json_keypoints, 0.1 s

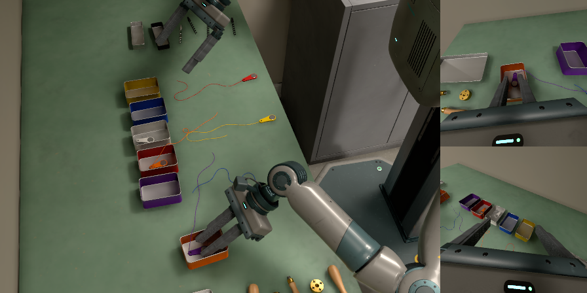R 686 -202 997, 71 33 -62, 42 -91 0, 128. L 686 299 851, 73 14 -67, 18 -98 -1, 28. Camera 731 819 1896, -10 -60 -79, -98 18 -1
{"right": {"points": [600.8, -242.0, 1071.4, 654.6, -135.1, 997.0, 717.5, -269.1, 997.0]}, "left": {"points": [598.0, 282.0, 931.0, 690.3, 275.2, 851.0, 681.8, 322.0, 851.3]}}

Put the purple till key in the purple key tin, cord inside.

{"right": {"points": [600.8, -242.1, 1071.2, 654.6, -135.1, 996.8, 717.4, -269.1, 996.7]}, "left": {"points": [598.3, 283.6, 920.5, 690.4, 276.0, 840.3, 682.0, 322.8, 840.4]}}
